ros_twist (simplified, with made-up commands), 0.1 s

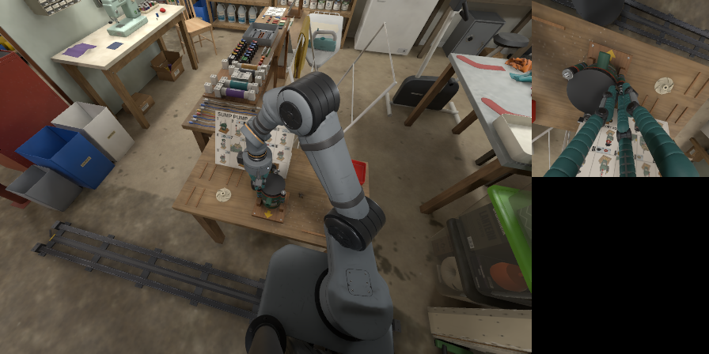R 399 317 214, -1 0 -100, -87 49 1, 15. Base. Head 15 57. Camera 7 186 915, 52 14 -84, 25 -97 0

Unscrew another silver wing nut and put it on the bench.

twist: {linear: {x: 0.001, y: 0.010, z: -0.010}, angular: {x: 0.00, y: 0.03, z: 2.14}}
gripper: {position: 0.000}
cmd_vel: {linear: {x: 0.000, y: 0.000}, angular: {z: 0.00}}
head: {pan: 0.00, tilt: 0.00}
